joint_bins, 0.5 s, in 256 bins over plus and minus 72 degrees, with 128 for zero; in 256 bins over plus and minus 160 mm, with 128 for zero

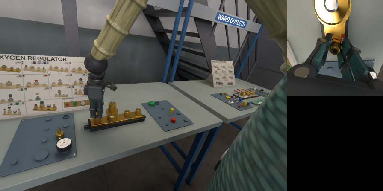R joints 136 -15 21 103 -7 -31 152, 685 72 962, 0 1 -100, -86 51 0, 25. Torso joints 699. Camera 181 255 1334, 66 -60 -45, -61 -78 14

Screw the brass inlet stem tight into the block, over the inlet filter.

128 128 128 128 127 128 126 86 128
